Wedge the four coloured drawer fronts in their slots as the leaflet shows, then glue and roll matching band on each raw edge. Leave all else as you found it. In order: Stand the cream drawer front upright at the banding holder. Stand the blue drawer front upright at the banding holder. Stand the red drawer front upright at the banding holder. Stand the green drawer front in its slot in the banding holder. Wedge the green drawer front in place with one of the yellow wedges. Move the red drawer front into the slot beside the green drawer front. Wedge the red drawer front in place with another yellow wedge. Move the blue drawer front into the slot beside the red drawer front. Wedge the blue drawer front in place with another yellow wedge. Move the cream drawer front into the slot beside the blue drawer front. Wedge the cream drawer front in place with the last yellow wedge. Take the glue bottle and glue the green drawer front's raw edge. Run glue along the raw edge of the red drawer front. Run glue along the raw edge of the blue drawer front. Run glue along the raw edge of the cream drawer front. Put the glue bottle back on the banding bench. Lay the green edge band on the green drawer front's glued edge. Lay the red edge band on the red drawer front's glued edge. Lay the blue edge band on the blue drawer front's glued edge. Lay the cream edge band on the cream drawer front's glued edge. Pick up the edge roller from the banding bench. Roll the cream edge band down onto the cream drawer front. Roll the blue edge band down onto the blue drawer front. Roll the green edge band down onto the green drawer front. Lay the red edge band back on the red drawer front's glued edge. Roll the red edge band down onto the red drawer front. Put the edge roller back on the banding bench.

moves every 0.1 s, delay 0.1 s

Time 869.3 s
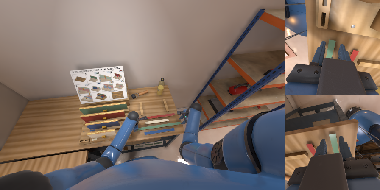C554 R593724339486599498515500401035e566653269 L491724323500600500485500599038e459653252

hold
hold
hold
R499511499 L499511500
R499523499 L498523499
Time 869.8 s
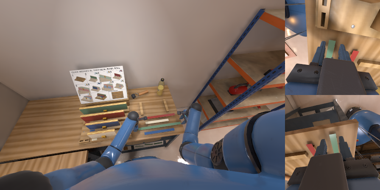C555 R593724339486599498515500401035e566653269 L491725323500600500485500599038e459653252

R499525500 L499525500
R500520500500500500497 L500520501500500500497
R500512500500500500496 L500511500
R500504500 L500504499
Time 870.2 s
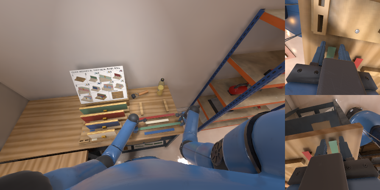C555 R592734338486599497515500401035e567652271 L490735323500600500485500599038e459653254

L500501499500500500497
R500500499500500500497
L500500500500500500497
R500500501500500500497
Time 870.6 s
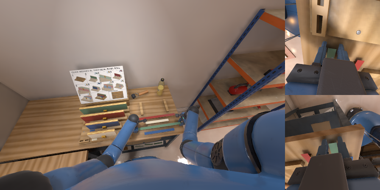C554 R592735338486599498515500401028e567652272 L491736323500600500485500599032e460653254

L500500500500500500497
R500499500500500500497
L500499500500500500497
R500500499500500500497
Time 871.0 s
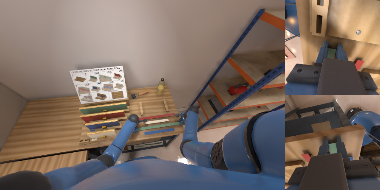C555 R592735339486599498515500401023e567652271 L490736323500600500485500599023e460653254

L500500500500500499497
hold
L500500499500500500500
hold
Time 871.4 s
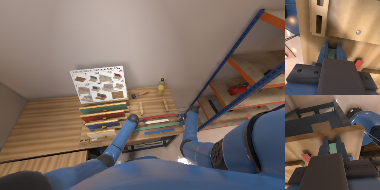C554 R592736339486599498515500401023e567652272 L491736324500600500485501599023e459653254

hold
hold
R500485500 L500486500
R499470501 L499470501
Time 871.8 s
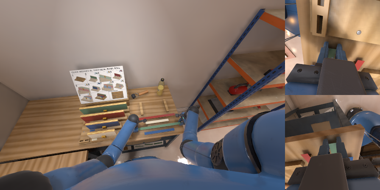C555 R592735338486599497515500401023e567652272 L490735323500600499485501599023e459653254

R497458504502500500500 L497458504502500500500
R494450507504500501500 L494451507504500501500
R491447509505500501500 L492448509505500501500
R489448511505500501500 L490448512505500501500
